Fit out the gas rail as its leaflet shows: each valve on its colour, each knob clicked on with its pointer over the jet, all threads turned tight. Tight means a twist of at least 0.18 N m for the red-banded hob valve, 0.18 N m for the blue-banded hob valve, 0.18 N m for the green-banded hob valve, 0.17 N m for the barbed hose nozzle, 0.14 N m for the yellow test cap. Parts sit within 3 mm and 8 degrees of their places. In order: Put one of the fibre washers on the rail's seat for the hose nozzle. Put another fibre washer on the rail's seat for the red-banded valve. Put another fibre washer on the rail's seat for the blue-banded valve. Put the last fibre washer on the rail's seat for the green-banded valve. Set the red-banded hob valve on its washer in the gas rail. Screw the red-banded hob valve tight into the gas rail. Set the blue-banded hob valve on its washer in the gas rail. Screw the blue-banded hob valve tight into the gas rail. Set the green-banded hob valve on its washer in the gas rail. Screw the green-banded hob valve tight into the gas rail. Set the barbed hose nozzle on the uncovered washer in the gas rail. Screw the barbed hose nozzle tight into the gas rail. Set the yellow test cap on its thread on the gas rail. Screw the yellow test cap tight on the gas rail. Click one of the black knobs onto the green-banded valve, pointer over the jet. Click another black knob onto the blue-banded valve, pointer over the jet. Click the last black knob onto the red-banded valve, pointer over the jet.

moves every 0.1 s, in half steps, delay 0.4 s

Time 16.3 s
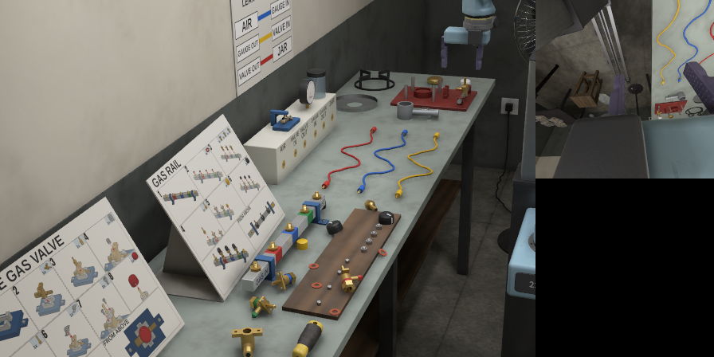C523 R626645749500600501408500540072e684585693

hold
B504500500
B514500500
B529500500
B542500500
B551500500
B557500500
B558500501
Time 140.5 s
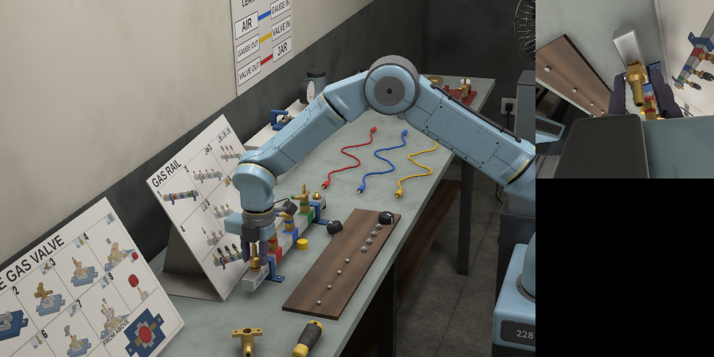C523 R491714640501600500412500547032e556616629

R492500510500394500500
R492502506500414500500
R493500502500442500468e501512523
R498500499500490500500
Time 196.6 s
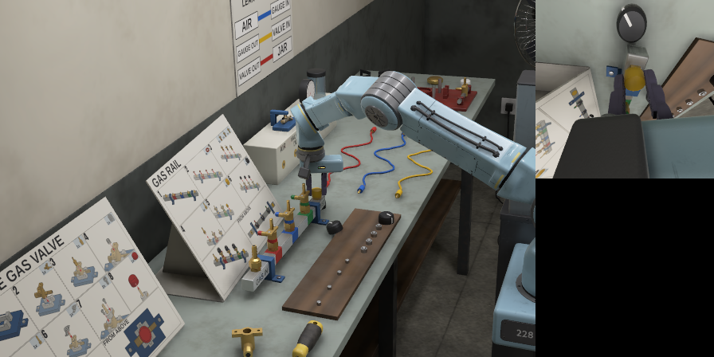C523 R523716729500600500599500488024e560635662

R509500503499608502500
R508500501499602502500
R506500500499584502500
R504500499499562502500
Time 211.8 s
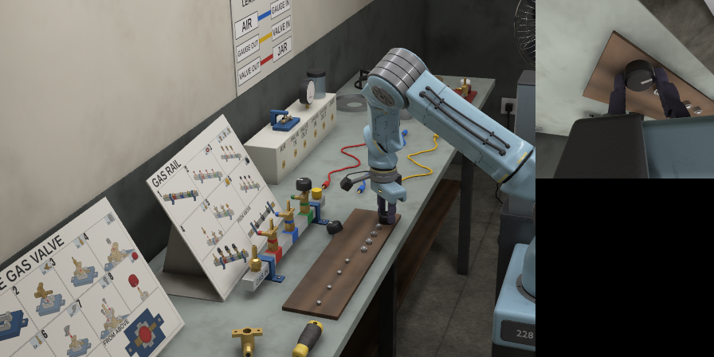C523 R565726713500600500537500407036e563620651

R491464495500478500500
R480450489500456500500
R466448482500436500500
R457458477500422500500
R456464475500416500500
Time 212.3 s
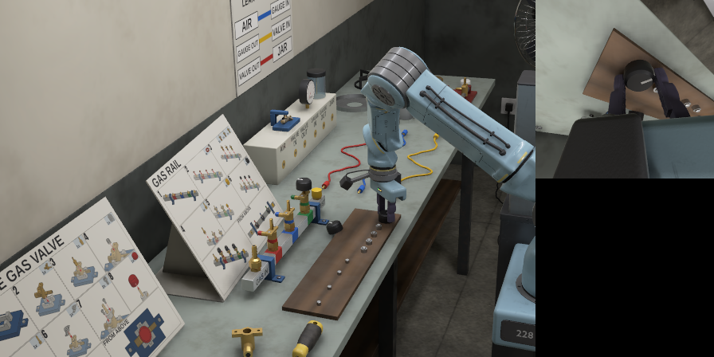C523 R565724713500600500538500408036e563619651

R458468475500416500500
R457472477500416500500
R459474478500414500500
R461476478500414500500
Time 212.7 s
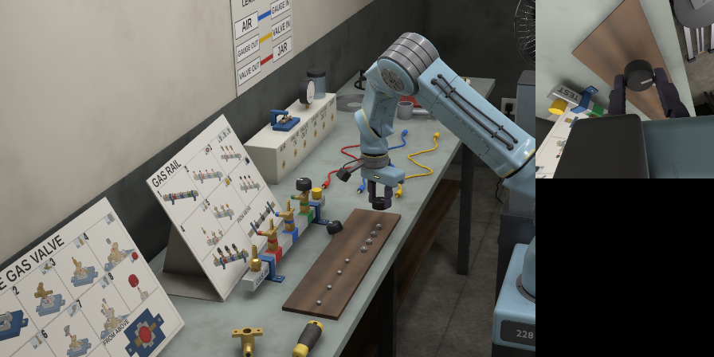C523 R557713709500600500580500440036e569609646

R461476478500414500500
R461478478500416500500
R461478478502416501500
R461480478502414501500
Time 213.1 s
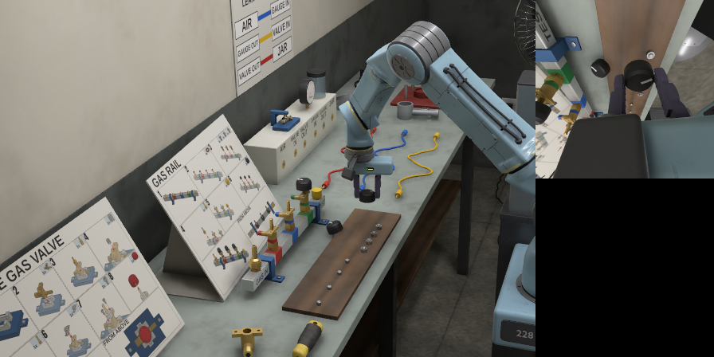C523 R549708704500600499600500492036e572605645

R461480478500416500500
R459480478500414500500
R459480478500414500500
R459482478500416500500
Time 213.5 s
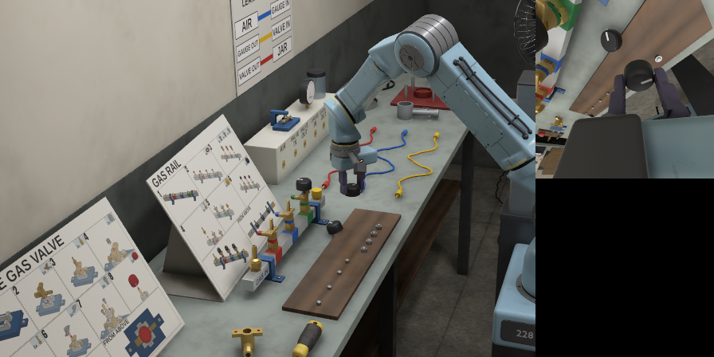C523 R540702700500600500584500554036e576602645

R457482477500416500500
R456482475500414500500
R454482474500414500500
R448484472499416502500
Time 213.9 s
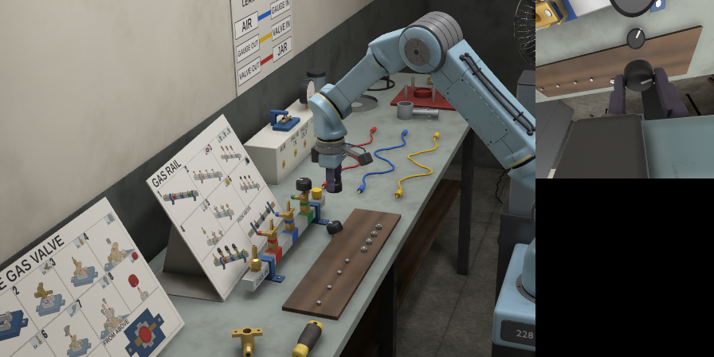C523 R530698694500600500527500596036e578601646

R444488471499416502500
R452502473500428500500
R463514479500444500500
R479518489500470500500
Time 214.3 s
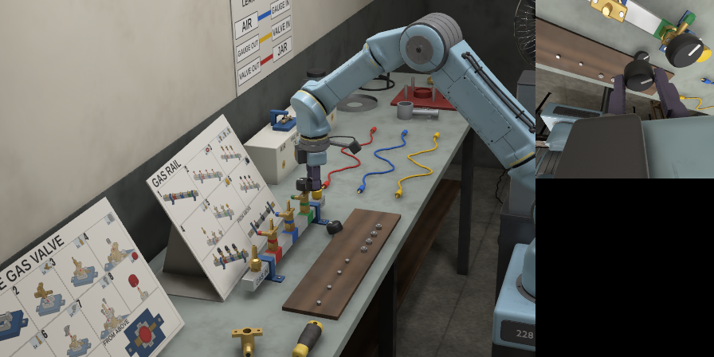C523 R522694690500600500471500596036e577601647

R493512496
R500508500500498500500
hold
hold
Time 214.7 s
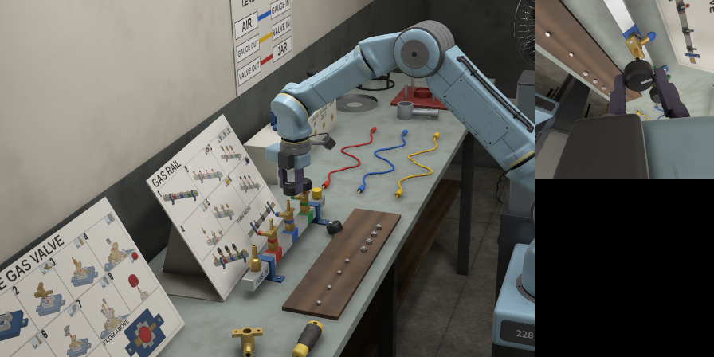C523 R511694684500600500426500567036e574605648

hold
R499502497
R499504497
hold
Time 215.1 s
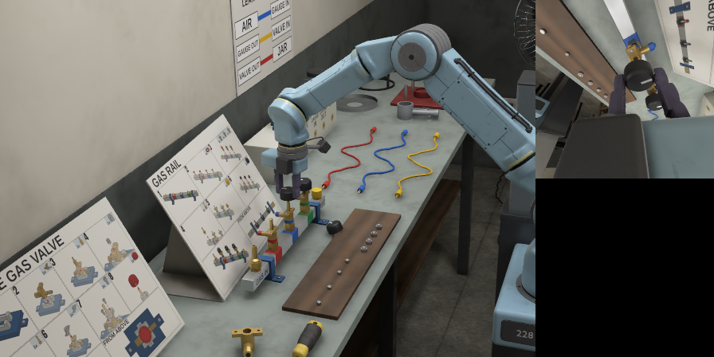C523 R510696684500600500423500564036e573606649

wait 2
R500502500
R500508500
R500510500
R500512500
R500512500
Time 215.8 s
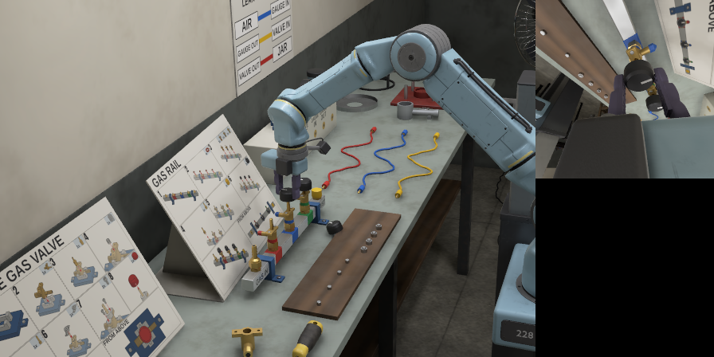C523 R510697683500600500423500564036e573606649

R500514500
R500510500
R500510500
R500512500
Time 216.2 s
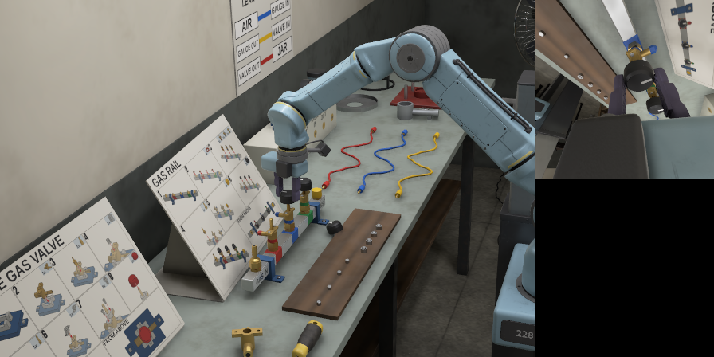C523 R510698683500600500423500564036e573607649

R500516500
R500520500500500500500
R500526500
hold
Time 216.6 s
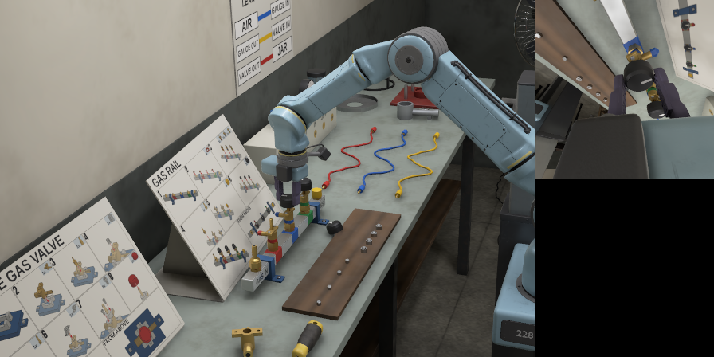C523 R510700683500600500423500564036e572608649

R497502501499500497500
R500502500
hold
hold
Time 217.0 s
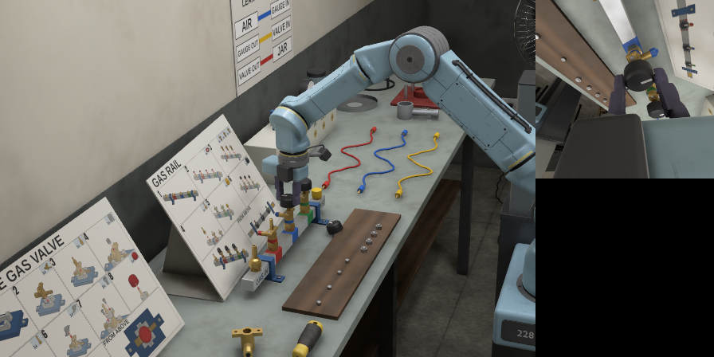C523 R510701683498600501423498564036e572608649

hold
hold
R500498500
R500496500
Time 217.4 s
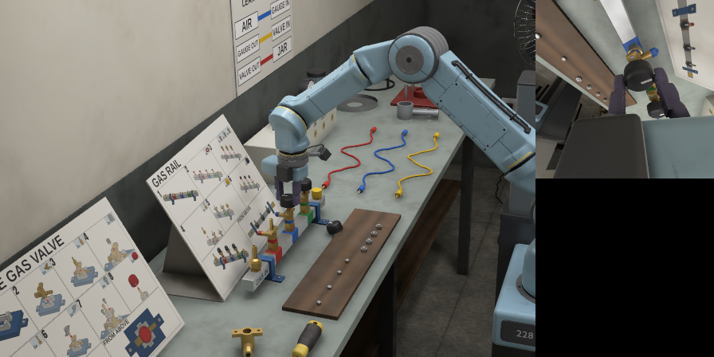C523 R510700683499600501423499564036e572608649

R500496500
hold
hold
R500502500
R500506500500500500513
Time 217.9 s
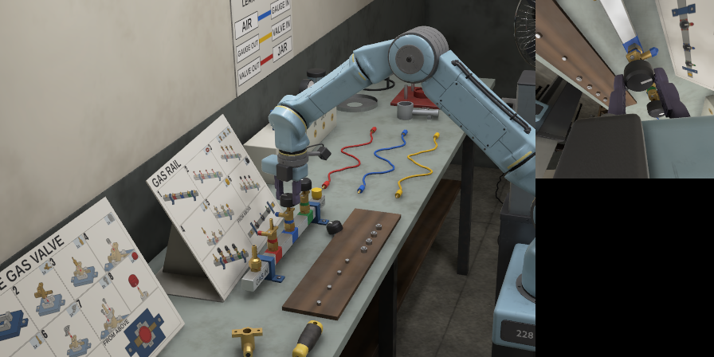C523 R510700683500600501423499564036e572607649

hold
hold
hold
R500500500
R503496499
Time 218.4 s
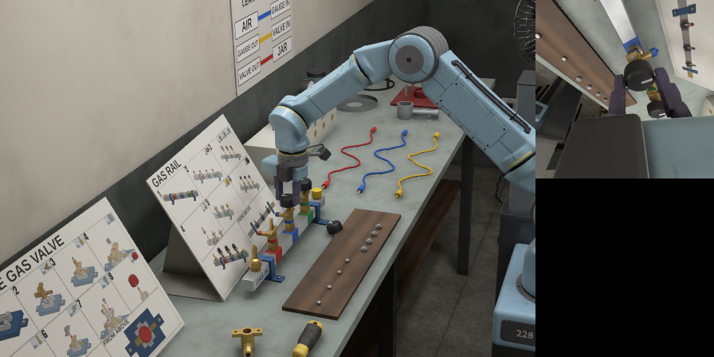C523 R510700683500600500423499564042e572608649

R503490497
R500476500
R492468506
R480476516
R469490523
